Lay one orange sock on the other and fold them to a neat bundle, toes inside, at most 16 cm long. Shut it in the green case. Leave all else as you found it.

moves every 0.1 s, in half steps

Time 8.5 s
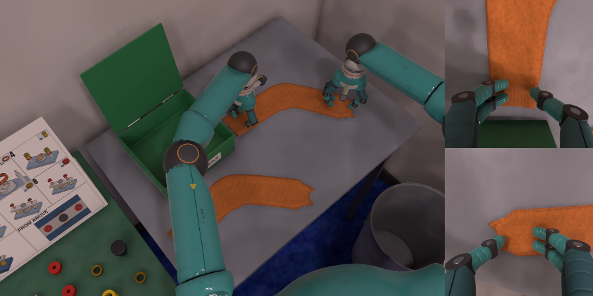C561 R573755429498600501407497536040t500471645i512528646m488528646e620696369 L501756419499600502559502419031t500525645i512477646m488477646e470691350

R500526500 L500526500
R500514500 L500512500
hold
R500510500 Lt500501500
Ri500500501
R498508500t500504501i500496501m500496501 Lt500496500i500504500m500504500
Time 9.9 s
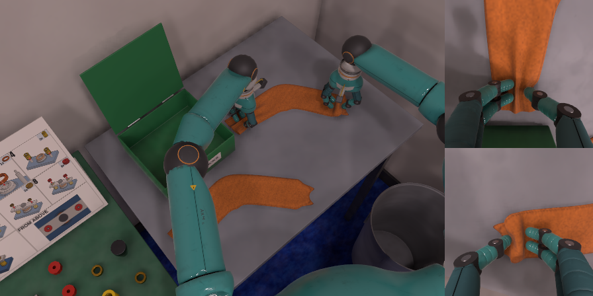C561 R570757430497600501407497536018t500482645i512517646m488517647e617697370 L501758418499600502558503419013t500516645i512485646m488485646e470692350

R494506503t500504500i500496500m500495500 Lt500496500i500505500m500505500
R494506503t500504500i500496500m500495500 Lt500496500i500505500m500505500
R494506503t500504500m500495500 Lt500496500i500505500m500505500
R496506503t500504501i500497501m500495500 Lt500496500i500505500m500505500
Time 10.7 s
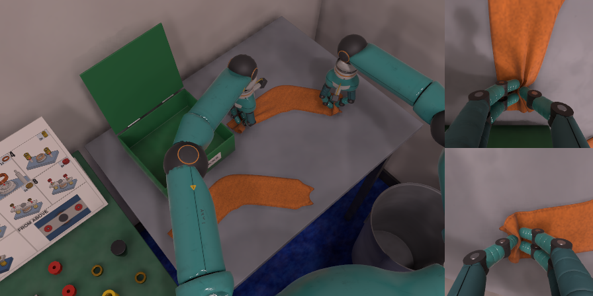C561 R568757431497600501407497536000t500491645i512508646m488506647e614697370 L501758419499600503559503419000t500509646i512493648m488493647e470692350

Rm500495500 Lt500498499i500503499m500502499
Rt500500499i500496500m500494499 Lt500486493i500512494m500512494
Rt500500499i500495500m500494499 Lt500473485i500521489m500521489
R500500500i500494500m500498499 L500498500t500465476i500528483m500528483
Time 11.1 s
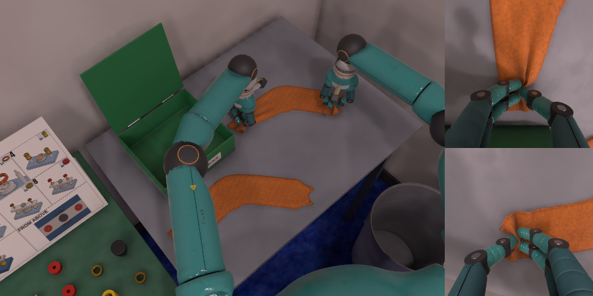C561 R568757431497600501407497536000t500490646i512505647m488504648e614697370 L501758419499600503559503419000t500508646i512496647m488495647e470692350

R500480500t500506498i500497499m500495498 L500480500t500466477i500527484m500527484
R500456500t500519490i500488493m500485492 L500456500
R500432500t500530482i500479487m500476487 L500432498i500524485
R499422496t500534477i500474484m500473483e496456499 L497420494
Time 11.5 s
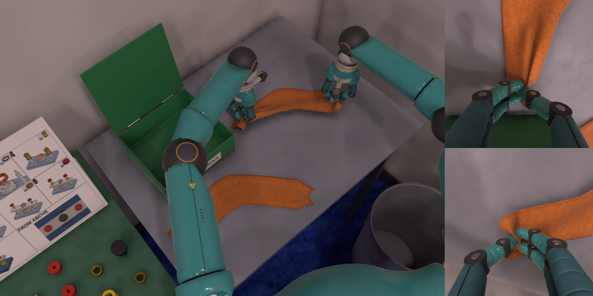C561 R568748431497600501407497536000t500491645i512504647m488503647e614693370 L501749418499600502559503419000t500507645i512498646m488496647e470688349

R495420491 L495418491
R492420485 L492418483
R487422478 L487418476e478450485
R484432474i500475485 L487428476e480452483
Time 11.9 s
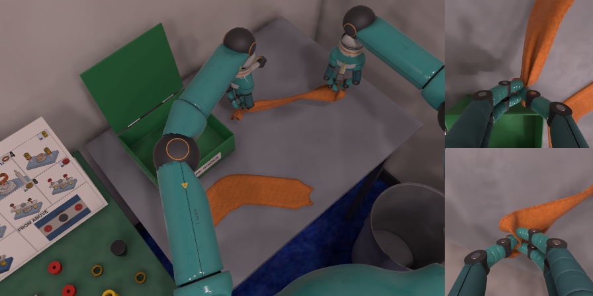C561 R566731427497600501407497536000t500492645i512504646m488502647e613684369 L499731415498600502559503419000t500507645i512498646m488496646e467677347

R487450478 L489444479
R492470487 L492466485
R497488496
L500498500
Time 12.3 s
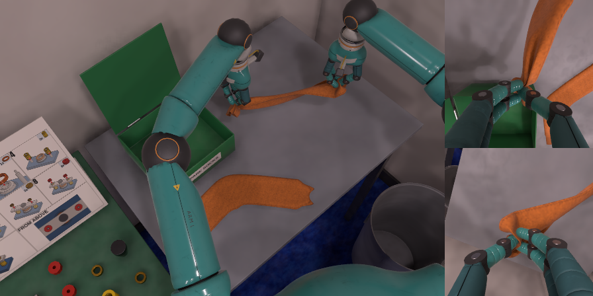C561 R564723424498600501407497535000t500492645i512504646m488502647e613680369 L498723412498600502559503419000t500507645i512498646m488497646e464672344

R500500500
hold
hold
hold
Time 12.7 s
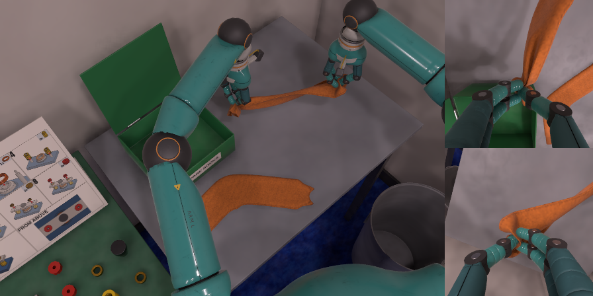C561 R564723424498600501407497535000t500492645i512504646m488502647e613680369 L498723412498600502559503419000t500507645i512498646m488497646e464672344

hold
hold
R485502490 L486502484500498500500
R467502478500496500500 L467500466500494500500
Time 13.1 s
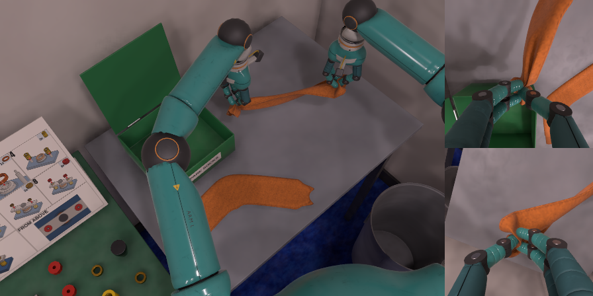C561 R563723423498600501407497536000t500492645i512504646m488502647e613680369 L497723411498600502559503419000t500507645i512498646m488497646e462672344

R447500463500492500500 L445500449500492500500
R431500453500492500500 L433500434498492500500
R425500449500492500500e472494502 L426500427498490498500
R423500448498490500500e466490500 L423500423498490498500
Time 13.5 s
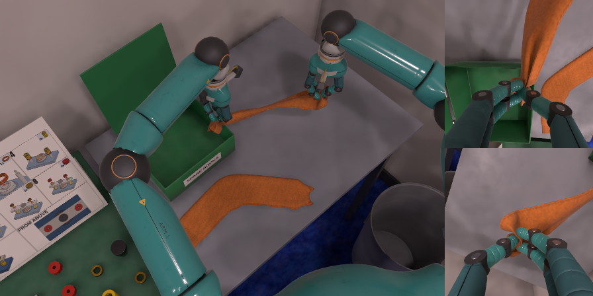C561 R552723415498600501405498531000t500492645i512504646m488502647e609680369 L485723399498600502563503423000t500507645i512498646m488497646e443670333

R422500446498490500500 L423500421498490500500
R422500446500490502500t500532478 L423500423498490500500
R423502448500490502500 L424500425498490498500
R423500448500490500500 L425500423498490498500
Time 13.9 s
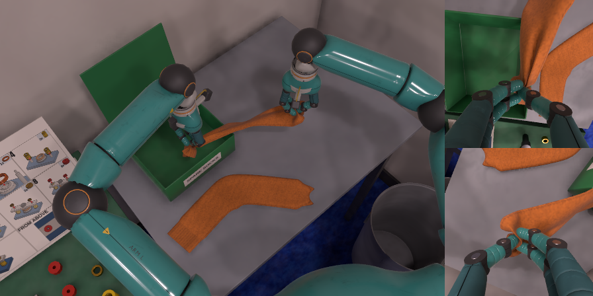C561 R533723402497600501403497522000t500492645i512504646m488502647e600679369 L466723380499600501570502429000t500507645i512498646m488497646e426670317

R424502445500490500500 L427504421496490501500
R434506444500490500500e457496496 L436508424496490501500
R466520440e488502500 L466520428
R498534436498496500500e519514506 L499534430496498499500
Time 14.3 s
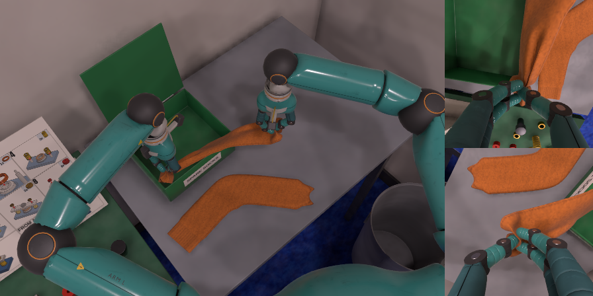C561 R520725389498600501401498516000t500492645i512504646m488502647e592679369 L454725363499600500574501433000t500507645i512498646m488497646e415672299

R518544435e537518507 L517542433494498499500
R524542436 L522542439494500499500
R524548438 L522546441
R522552441 L523550443e490502471
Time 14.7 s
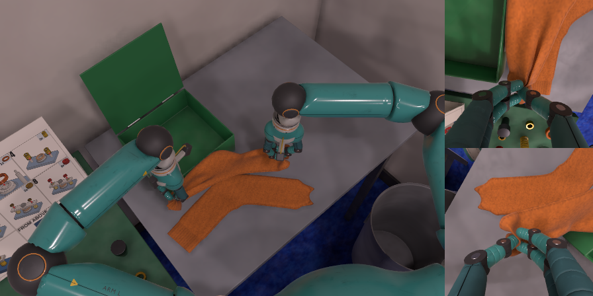C561 R524735375498600501401498515000t500492645i512504646m488502647e600684370 L458735348499600497574498433000t500507645i512498646m488497646e412674291

R521556447 L522556449
R518560451 L518560453
R515560460498500500500 L515562460
R512554468 L512558468
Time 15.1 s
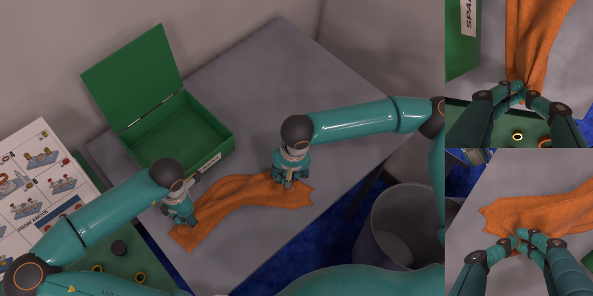C561 R528747364498600501401498515000t500492645i512504646m488502647e604690371 L463748338500600496574498433000t500507645i512498646m488497646e411676288

R511542476 L509548477
R508532483 L506538483
R505518491 L503522492
hold
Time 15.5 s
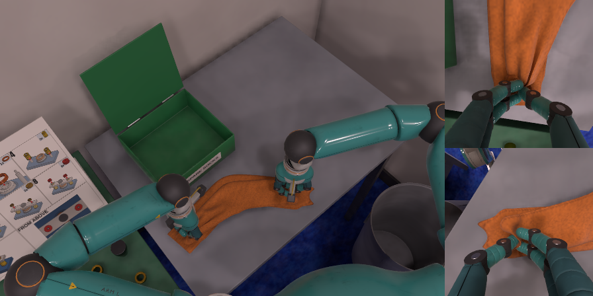C561 R530754360498600500401498515000t500492645i512504646m488502647e605694371 L464756334500600496574498433000t500507645i512498646m488497646e410678288

hold
hold
hold
hold
hold
hold
hold
hold
hold
R500502500
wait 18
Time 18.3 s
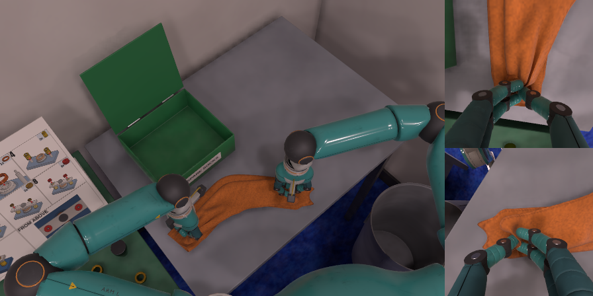C561 R530755360498600500401498515000t500492645i512504646m488502647e605694371 L464756334500600496574497433000t500507645i512498646m488497646e410678288

hold
hold
hold
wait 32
Lm500519488
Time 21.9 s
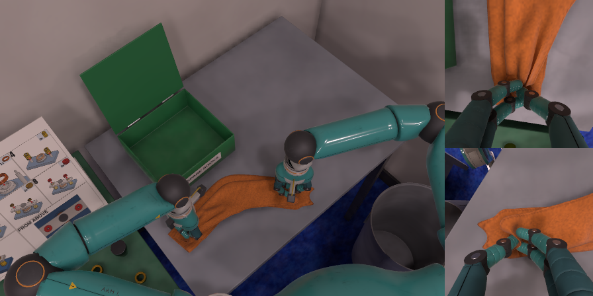C561 R530755360498600500401498515000t500492645i512504646m488502647e605694371 L464756334500600496574497433000t500504644i512497646m488507641e410678288

Lt500471479m500513491
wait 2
R502500500
R504500499t500526483i500481488m500481488 Lt500477485i500519489m500507495
R504500499t500505494i500501496m500501496 Lt500498496i500499497m500488502
R506500499500498500500t500484500i500519500m500521500 Lt500519501i500481500m500473505
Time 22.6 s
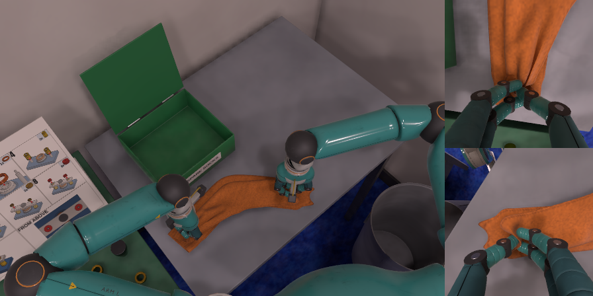C561 R531755360498600500401498515000t500492644i512505646m488504646e606694371 L464756334500600496574497433000t500504644i512496646m488505642e410678288

R506500499t500478501i500523501m500525501 Lt500525502i500477501m500468505
R504500499t500477503i500524502m500525502 Lt500529503i500476501
R504500499t500489501i500512500m500513500 Lt500514501i500488501
R506500497i500504500m500504500 Lt500503500i500496500
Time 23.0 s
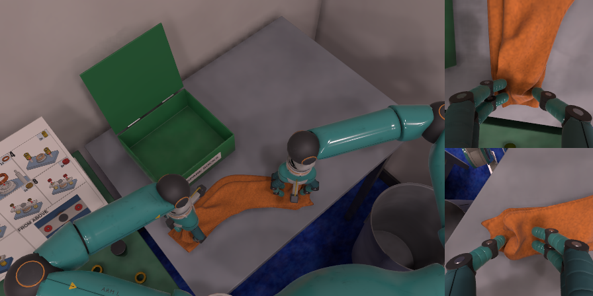C561 R532755360498600500401498514038t500471645i512527647m488527647e607694371 L464756334500600496574497433036t500528645i512474647m488477647e410678288

R506500497
R506500499500498500500t500501500m500499500 Li500501500
R506500499i500499500 Lm500499500
R504500499
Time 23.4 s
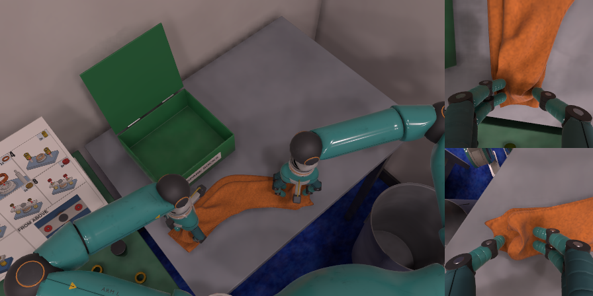C561 R533755360498600501401498513040t500471645i512529647m488528647e608694371 L464756334500600496574497433038t500528645i512473647m488474647e410678288

R504500499 L500496500
R506500499 L500494500
R506500499500498500500 L500490502
R504502499 L499484504
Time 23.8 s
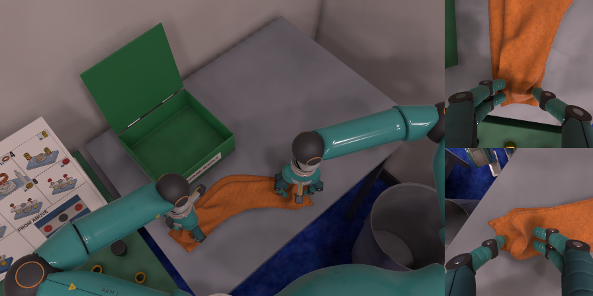C561 R534755360498600501401498513040t500471645i512528647m488528647e609694371 L464755334500600496574498433038t500528645i512473647m488473647e410678287

R502504500e502496500 L497480508
R502510500e502498500 L497478510
R500512500 L496478515
R500512500 L494480517
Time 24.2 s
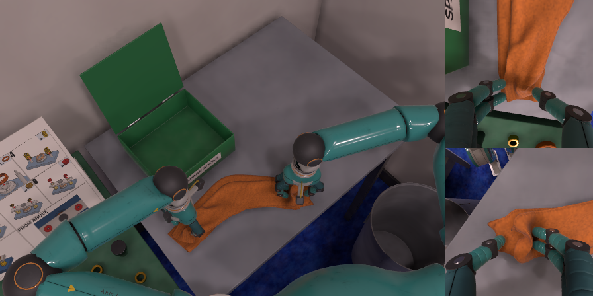C561 R535756359497600501401497513040t500471645i512528646m488528646e610694371 L463750336500600496575498433038t500528645i512473647m488473647e410677287

R500510500 L497488510
hold
Ri500501501
hold
Rt500504500i500497501m500497501 L498498502t500504500i500496500m500496500
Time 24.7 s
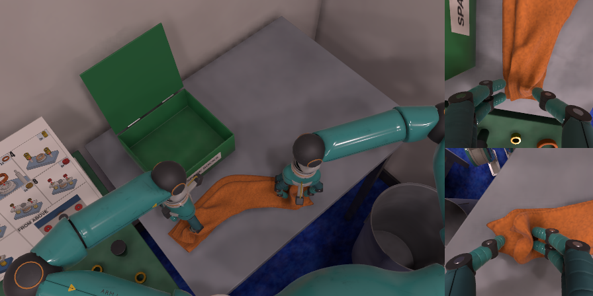C561 R534756360497600501401497513039t500471645i512527646m488528646e610694371 L463748338500600496574498433038t500528645i512473647m488473647e410676288

R500508500t500505500i500496501m500496501 L497484508t500513500i500487500m500487500
R498508500t500505500i500496500 L494466515t500520500i500480500m500479500
R496508501t500505500i500495500m500495500 L491446525t500525500i500474500m500474500
R496508501t500505500i500495500m500495500 L489430536t500523500i500475500m500474500
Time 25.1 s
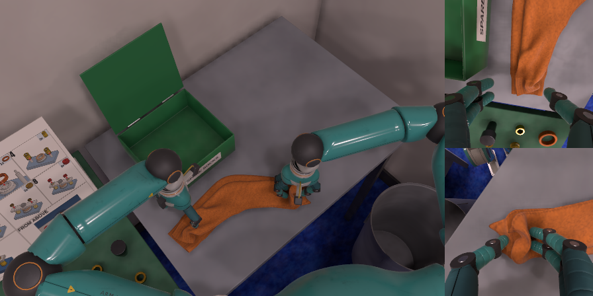C561 R533756360497600501401497513028t500477645i512523646m488523646e609695371 L461739342500600497575498433083t500551646i512450647m488450647e411675288

R496508501t500505500m500495500 L484426548500502500500t500518499
R496508501t500505500i500496500m500495500 L480430559500508500500i500491499m500491499e514482528
R496508501t500505500i500496500m500496500 L477448572500516500500t500504500e519482540
R498508500t500505500m500496500 L472468582502522500500e520490548
